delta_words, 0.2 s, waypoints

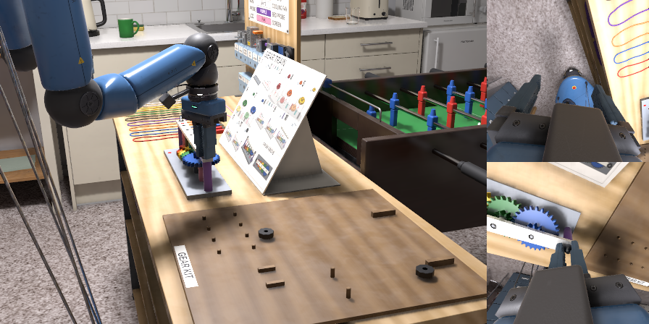R -94 417 1243, 0 100 0, 72 0 -70, 14. L -517 350 1759, 0 100 0, 95 0 -32, 94. Base. Camera 524, -1 34 94, 100 3 0

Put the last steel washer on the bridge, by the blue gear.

R right 0 tipaway 0 open 10 L right 0 B500500500
